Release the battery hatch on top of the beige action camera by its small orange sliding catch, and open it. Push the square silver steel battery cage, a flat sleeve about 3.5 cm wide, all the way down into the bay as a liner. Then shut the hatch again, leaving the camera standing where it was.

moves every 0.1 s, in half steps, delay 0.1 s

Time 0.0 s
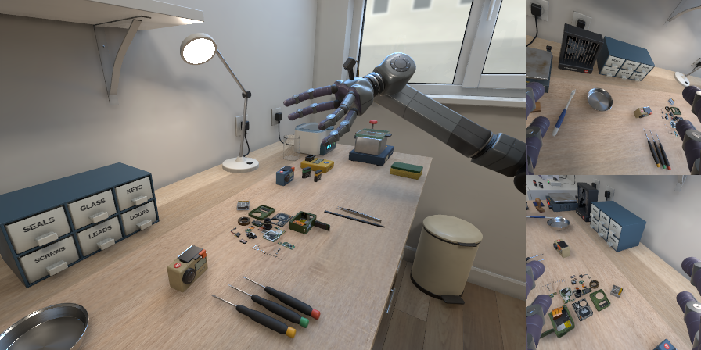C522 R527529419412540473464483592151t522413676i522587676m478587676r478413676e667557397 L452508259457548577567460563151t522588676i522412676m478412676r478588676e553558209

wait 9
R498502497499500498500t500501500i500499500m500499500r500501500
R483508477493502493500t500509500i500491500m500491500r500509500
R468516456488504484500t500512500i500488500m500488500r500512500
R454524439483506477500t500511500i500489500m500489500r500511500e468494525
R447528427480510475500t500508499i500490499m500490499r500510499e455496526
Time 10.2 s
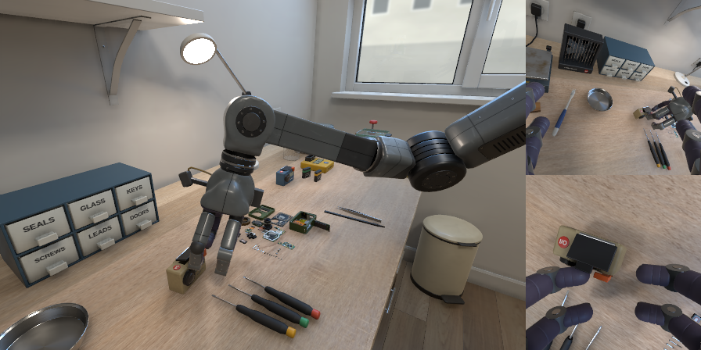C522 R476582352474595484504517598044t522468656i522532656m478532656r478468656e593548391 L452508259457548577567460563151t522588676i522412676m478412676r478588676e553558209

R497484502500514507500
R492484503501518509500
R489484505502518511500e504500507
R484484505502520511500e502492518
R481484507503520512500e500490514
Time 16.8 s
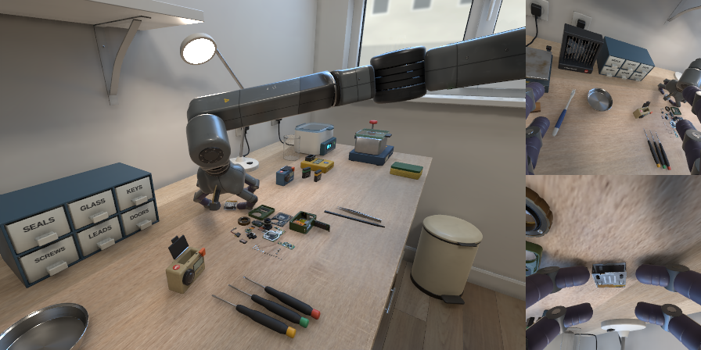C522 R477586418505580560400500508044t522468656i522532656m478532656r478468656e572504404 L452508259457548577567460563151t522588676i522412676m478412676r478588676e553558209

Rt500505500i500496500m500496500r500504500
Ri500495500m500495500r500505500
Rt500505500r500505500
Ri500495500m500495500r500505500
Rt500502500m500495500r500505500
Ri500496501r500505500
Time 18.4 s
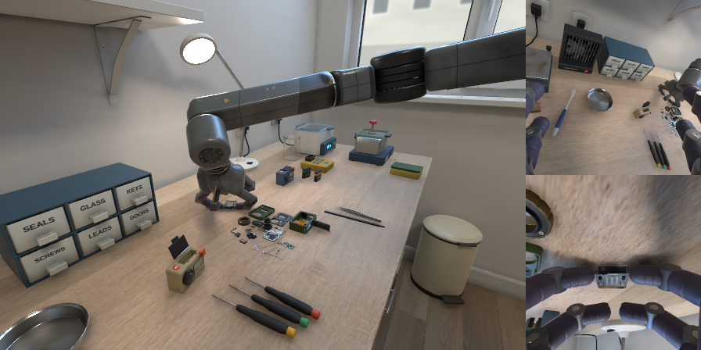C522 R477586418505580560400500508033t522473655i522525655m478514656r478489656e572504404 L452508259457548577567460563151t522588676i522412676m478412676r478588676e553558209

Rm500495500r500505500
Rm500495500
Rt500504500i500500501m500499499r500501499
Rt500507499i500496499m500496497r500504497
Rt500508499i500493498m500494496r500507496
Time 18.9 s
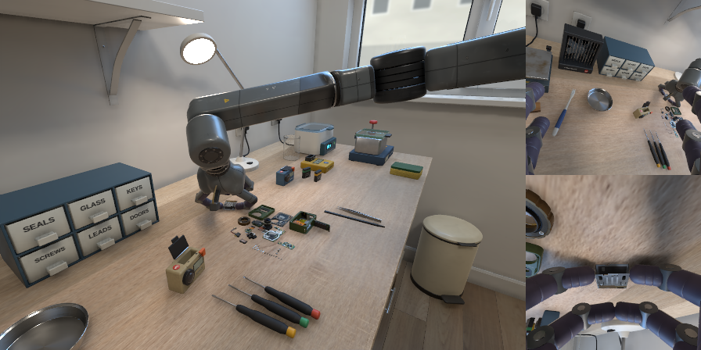C522 R477586418505580560400500508030t522476656i522525655m478509656r478493656e572504404 L452508259457548577567460563151t522588676i522412676m478412676r478588676e553558209

Rt500507498i500491497m500492496r500508496
hold
Rt500506498i500490497m500492496
Ri500491497r500508496
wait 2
R502474499500502504500
R502444496499506510500
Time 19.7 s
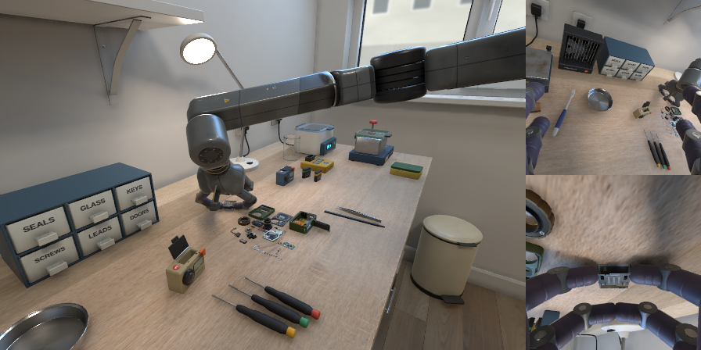C522 R477584417504580560400499508028t522477656i522525656m478509656r478494655e573503405 L452508259457548577567460563151t522588676i522412676m478412676r478588676e553558209

R505430492500516526500i500492497m500493496r500507496
R509432487498524542500t500504498i500494498m500495498r500504498
R509438477494528546500i500495498m500496498e544490548
R507442470492530548500i500493498m500495498
R507452458491530546500t500505498m500494497r500505497
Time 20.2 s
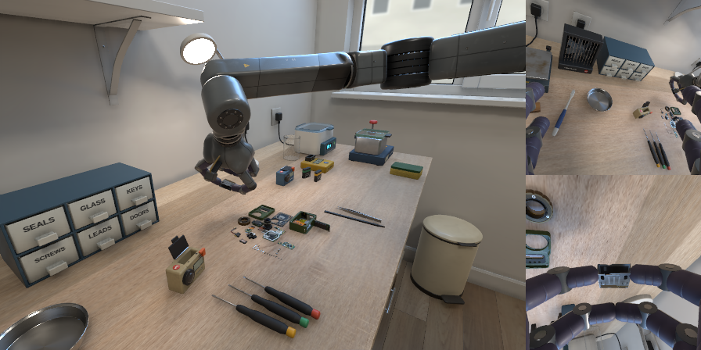C522 R478566412487581557411465530028t522477656i522525656m478509656r478494656e583498417 L452508259457548577567460563151t522588676i522412676m478412676r478588676e553558209

R505458447488530545500i500491497r500506497
R504472439486530545500t500506497m500493496r500507496
R503482434486530545500i500490496m500492496r500508496
R503494430483528544500
R500502429481528545500
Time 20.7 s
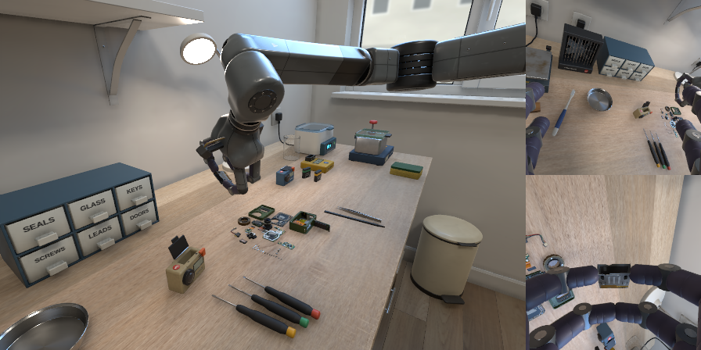C522 R478559395468579552446439558028t522477656i522525656m478509656r478494656e588501420 L452508259457548577567460563151t522588676i522412676m478412676r478588676e553558209

R499508427478528544500e506542494
R497510424476526544500
R497510424474526542500
R497510424472526541500
R494510423469524541500e495518489
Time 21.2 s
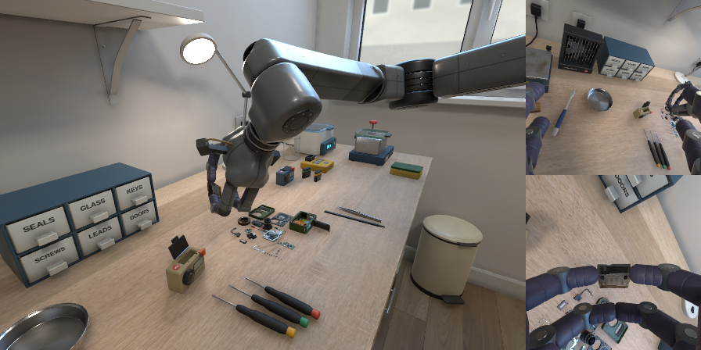C522 R477561374449573545489443582028t522477656i522525656m478509656r478494656e589512418 L452508259457548577567460563151t522588676i522412676m478412676r478588676e553558209

R493510424469524541500e486498490
R490512424468524539500e478486488
R487518423465522538500e474480485
R480524430464520537500e474484481
R474532441462518533500e477496479
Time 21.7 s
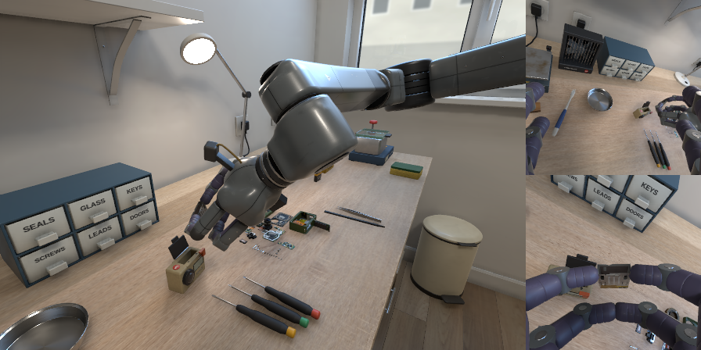C522 R474564354433565537522470593028t522477656i522525656m478509656r478494656e584509414 L452508259457548576567460563151t522588676i522412676m478412676r478588676e553558209

R474536462469514526500e483498485
R477534482478510518500e486494490
R485520495488504510500e494498494
Re500498500
Ri500492497m500493496r500506496
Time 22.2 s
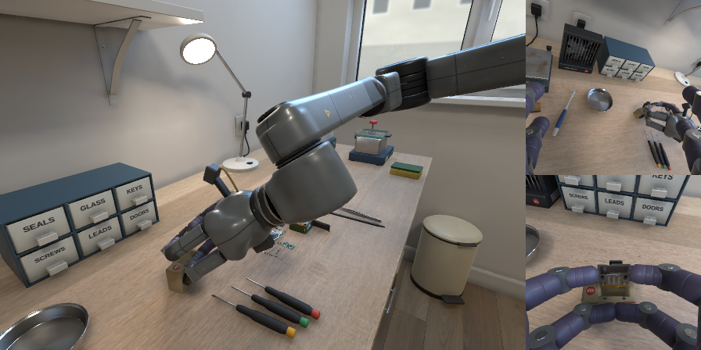C522 R467572346425559530535496594028t522477656i522525656m478509656r478494656e579508410 L452508259457548577567460563151t522588676i522412676m478412676r478588676e553558209

Rt500504499i500494498m500496498r500504498
R500502500t500503499i500495498r500503498
R502508499502502499500e495498496
R504512500e491492494
R503512501e491484496
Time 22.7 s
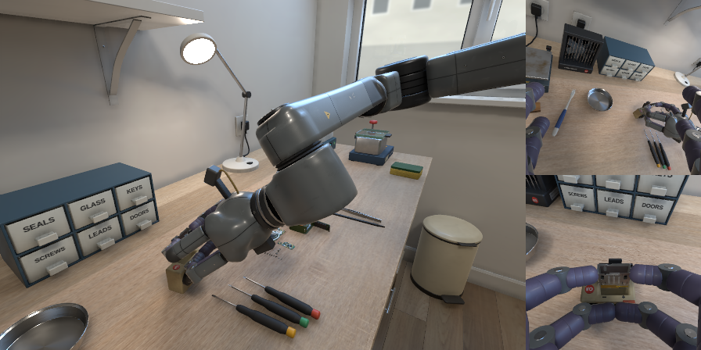C522 R468573346426559531535495594029t522477657i522525656m478509656r478494656e579508410 L452508259457548576567460563151t522588676i522412676m478412676r478588676e553558209

R501510502e492480498
R500508500e493486497
R500506500e492486495
R500506500e490480495
R500504500e493484497
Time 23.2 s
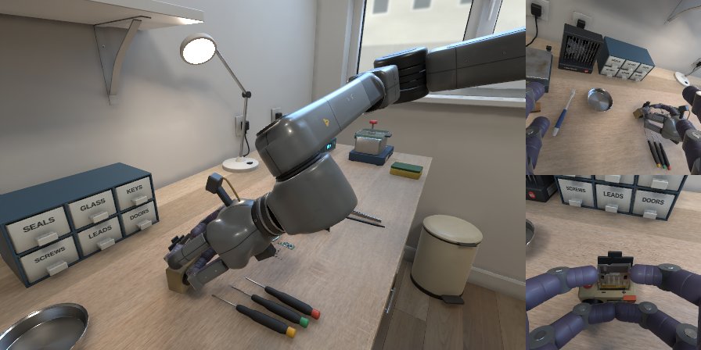C522 R468575347426559531535495593029t522477657i522525656m478509656r478494656e577504409 L452508259457548577567460563151t522588676i522412676m478412676r478588676e553558209

R500508500500500500500e492484495
R500508500e492484495
R500510500e491484494
R500512500e490484492
R500512500e495494496
